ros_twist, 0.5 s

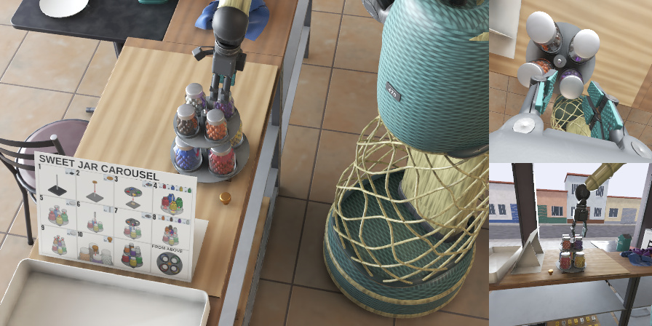R 588 -235 1076, 11 -8 -99, -68 -74 -1, 57. Base. Camera 1120 879 2388, -28 -53 -80, -87 50 -3

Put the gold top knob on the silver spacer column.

twist: {linear: {x: 0.045, y: 0.183, z: -0.005}, angular: {x: 0.10, y: 0.09, z: -0.50}}
gripper: {position: 0.051}
cmd_vel: {linear: {x: 0.000, y: 0.000}, angular: {z: 0.000}}
